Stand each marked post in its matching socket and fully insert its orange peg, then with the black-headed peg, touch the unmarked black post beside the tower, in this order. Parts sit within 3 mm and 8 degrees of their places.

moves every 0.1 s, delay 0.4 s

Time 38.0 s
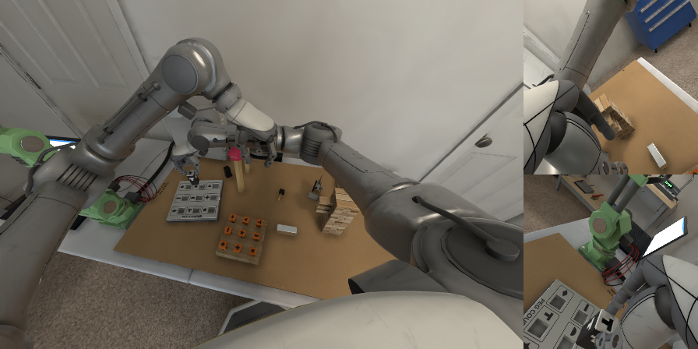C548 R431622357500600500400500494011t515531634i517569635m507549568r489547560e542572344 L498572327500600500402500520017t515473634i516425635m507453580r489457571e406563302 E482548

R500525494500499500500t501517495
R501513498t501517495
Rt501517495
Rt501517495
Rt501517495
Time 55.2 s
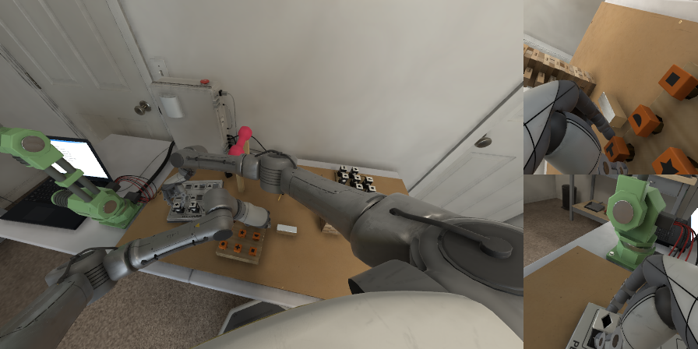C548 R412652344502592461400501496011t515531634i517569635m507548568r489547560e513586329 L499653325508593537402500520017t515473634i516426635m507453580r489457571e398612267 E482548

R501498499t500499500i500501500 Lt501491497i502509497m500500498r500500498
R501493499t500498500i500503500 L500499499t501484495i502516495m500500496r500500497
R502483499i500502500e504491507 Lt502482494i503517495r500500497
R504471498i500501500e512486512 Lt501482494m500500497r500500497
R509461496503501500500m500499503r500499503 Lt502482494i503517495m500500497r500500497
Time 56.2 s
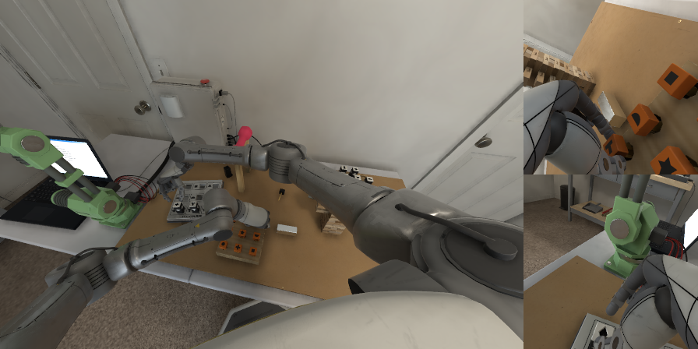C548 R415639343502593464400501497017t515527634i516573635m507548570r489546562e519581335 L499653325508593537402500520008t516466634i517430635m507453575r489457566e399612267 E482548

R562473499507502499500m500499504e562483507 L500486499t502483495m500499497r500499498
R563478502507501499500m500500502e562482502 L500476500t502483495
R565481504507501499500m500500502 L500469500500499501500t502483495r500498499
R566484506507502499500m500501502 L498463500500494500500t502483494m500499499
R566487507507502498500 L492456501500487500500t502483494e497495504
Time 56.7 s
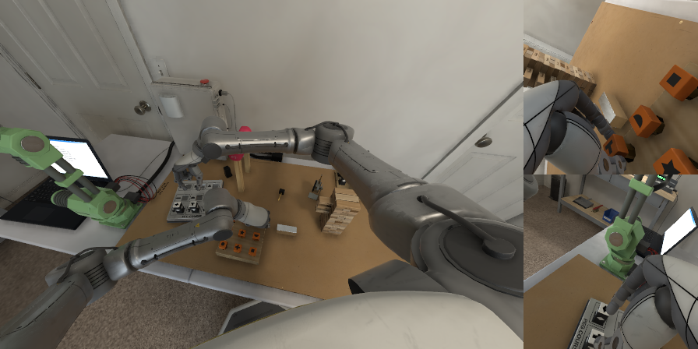C548 R440618342499598479400500502017t515527634i517574635m507546576r489544571e550572345 L499652325508593537402500520008t516466634i517430635m507453570r489455562e398612267 E482548

R565489508507502498500 L483452504500480500500t502483495e497497502
R565492510506502498500 L474453507500476500500t502483495e495496500
R565494512506502498500 L467459509500473500500t502483495
R565496514507501499500 L463465510500472501500t502483495
R565498514507501499500 L460471512500471501500t502483495
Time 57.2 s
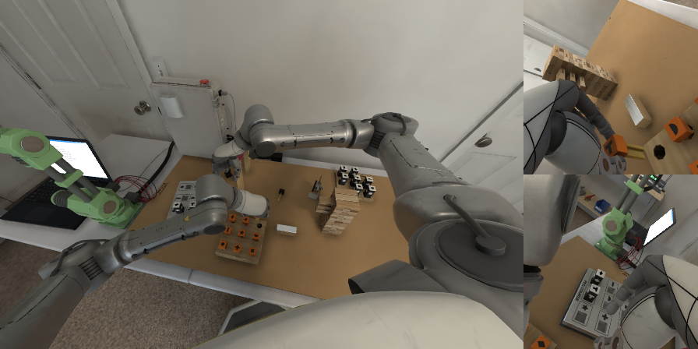C548 R474610346499600493400500506017t515527634i517574635m507547580r489543571e584564343 L496633325503593537400500508009t516466634i517430635m507451568r489453560e396607271 E482548

R565500515507502498500 L457475513500471501500t502483494
R564501516507502498500 L455481513500470501500t502483494
R563503517507502498500 L454486513500470501500t502483495
R563505517507502498500 L454491514500470501500
R562506517507502498500 L454497514500470501500
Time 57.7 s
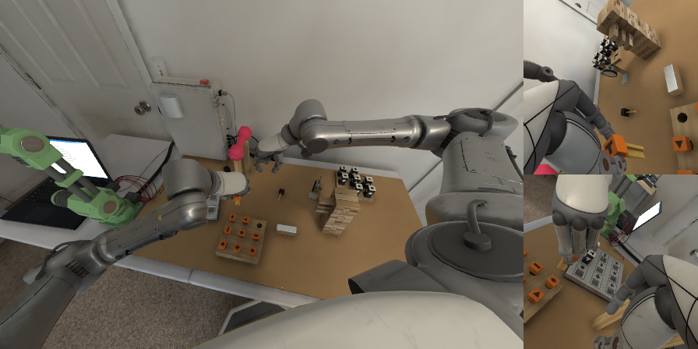C548 R508607354500600506400499509017t515527634i517574635m507547580r489543571e615553328 L477614331485593534409501459009t516466634i517431635m507451567r489453560e392606270 E482548

R562508518507502498500 L454503514501470501500
R562511518506502499500 L455510514501470501500
R561513519506502499500 L457518513500470501500
R560516519507503498500 L460527512500470501500
R559519519507502498500 L466535510500472502500
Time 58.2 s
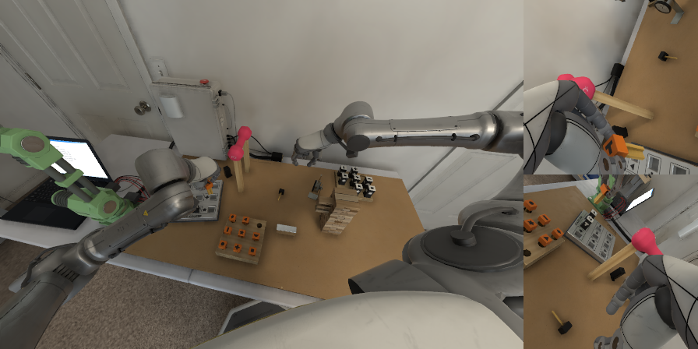C548 R542610364502598519401500513017t515527634i517574635m507547580r489543571e634538307 L453609338471593521443500418009t516466634i517431635m507451567r489453560e389605267 E482548

R558522519506502498500 L475541507500476502500
R556526519506502498500 L485541504501482501500
R553532519506502498500e500513505 L493534501501490501500
R546537516504501498500 L497523499
R536541513 L499512499
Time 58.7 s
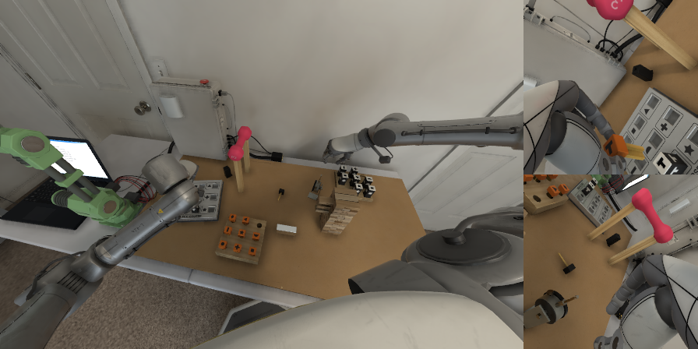C548 R574619376504595530401499516017t515527634i517574635m507547580r489543571e640529295 L432622344464593503491500400009t516466634i517431635m507451567r489453560e390611262 E482548

R524540508 L499504499
R512532503
R503521500501500499500
R500509498
hold
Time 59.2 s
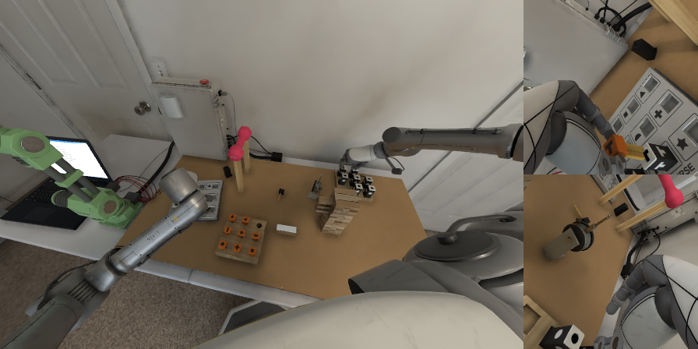C548 R598638386506593536402499518017t515527634i517574635m507547580r489543571e640538297 L429635344463593499504500400009t516466634i517431635m507451567r489453560e394616257 E482548

hold
R499499499
hold
hold
R498498499 L499499498
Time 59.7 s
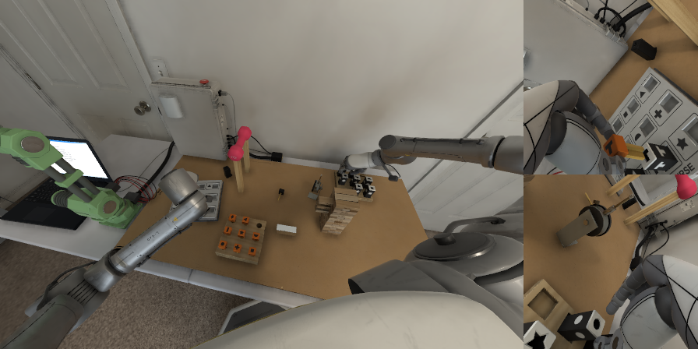C548 R600646386507593537402500518017t515527634i517574635m507547580r489543571e640546298 L429635344463593499504500400009t516466634i517431635m507451567r489453560e394616257 E482548

R497498499
L498499499
hold
hold
R500504498 L499502497502497499500
R500508497 L499504496504495499500
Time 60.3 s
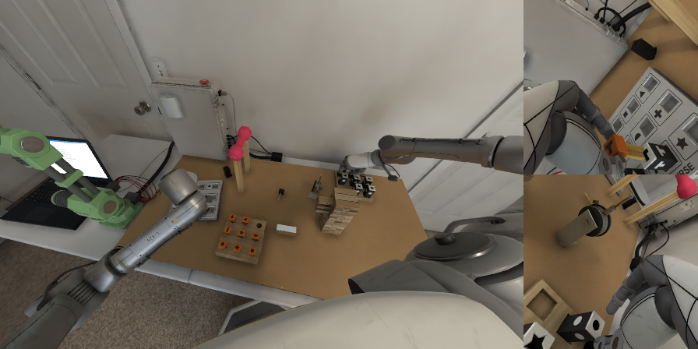C548 R600646386507593537402500518017t515527634i517574635m507547580r489543571e640546299 L429635344463593499504500400009t516466634i517431635m507451567r489453560e394616257 E482548

R500510497 L499506497
R500510498 L499506498
R500508499 L499508499
R499505499 L499510499
L500513499
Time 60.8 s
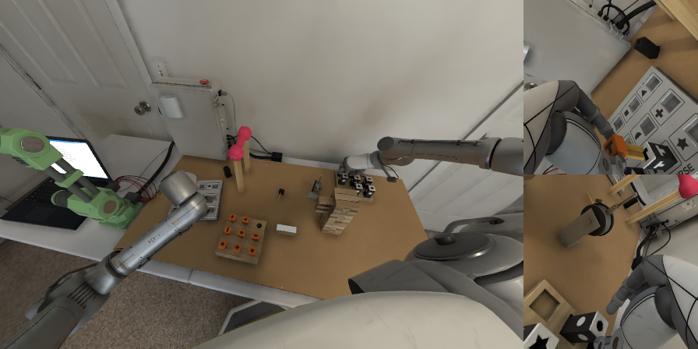C548 R599648386507593537402500518017t515527634i517574635m507547580r489543571e640547299 L429636344463593500507503400009t516466634i517431635m507451567r489453560e394618255 E482548

L500514498501500500500
L499514498
L499513498
L499509499
L500506499
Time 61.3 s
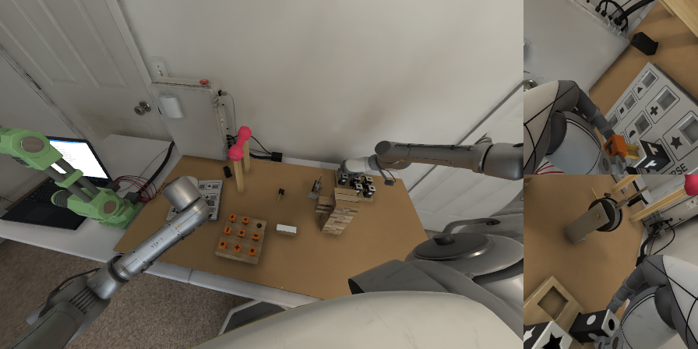C548 R599652386507593537402500518017t515527634i517574635m507547580r489543571e639550299 L429641344463593500508504400009t516466634i517431635m507451567r489453560e395619253 E482548

hold
hold
hold
R500499499t500501500 L499500499t503487496i501513496
R500500499t501504500i500496500 L499499499t501496499i500505499
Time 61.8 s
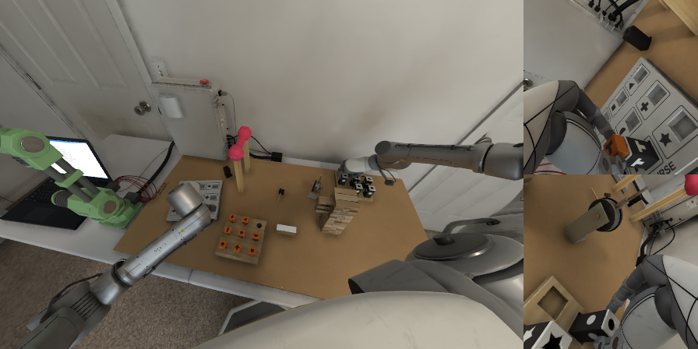C548 R600652386507593537402500518017t515527634i517574635m507547580r489543571e639550299 L429647344463593501508504400009t516466634i517431635m507451567r489453560e396621251 E482548

Lt500501500i501500500
R499500499t501504500i500496500 L499498499i501499500
R499499499t500499500i499500500
R499495499t500506499i500494499m500500499r500500499 L499496499t500501500i500499500
R499477499t501513496i502487496m500500497r500500497e501483500 L500487499t500503500i500497500e497495507
R499459499t501518495i503482495m500500496 L500478498t500503500i500497500
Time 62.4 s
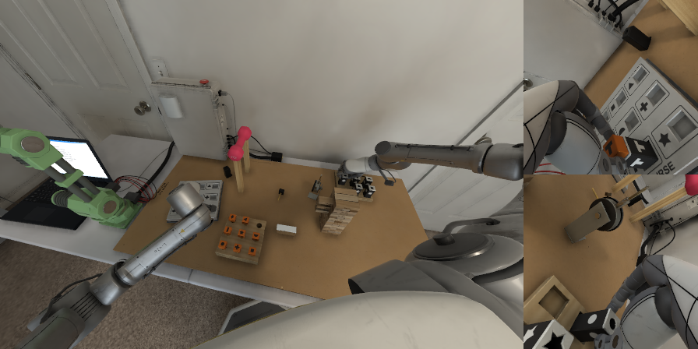C548 R600653386507593537402500518013t515530634i517572635m507547580r489543571e639550299 L429647344463593501508504400011t516468634i517430635m507451567r489453560e396621251 E482548

R498456498t501516495i503483495r500500497 L502477497500501498500t500503500m500501503r500501502
R494462497t501517495i502483495m500500497r500500497 L507483496500502496500i499500500m500502507r500502505
R484457499t501517495m500500497r500500497 L520487493499504494500t500502500m500502508r500501506
R474448499t501517495m500500497r500500497 L533488489499507491500m500501507r500501506
R464446498t501517495m500500497r500501497 L544492485499509489500m500500502r500501505
